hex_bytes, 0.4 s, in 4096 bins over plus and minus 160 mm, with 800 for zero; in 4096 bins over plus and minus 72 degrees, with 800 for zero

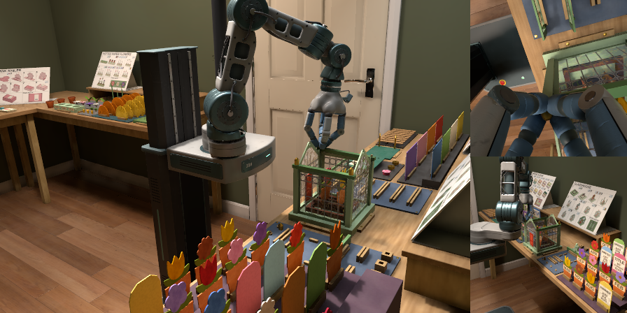R 254 366 1170, -12 99 -3, -11 -5 -99, 7, tips 0 -11 156, 9 0 155, 0 15 157, -17 0 159. Base. Camera 552, -1 32 95, 100 4 0

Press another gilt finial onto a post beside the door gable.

8097FC843800800800FFF800800800800800800800800800800800800800800800
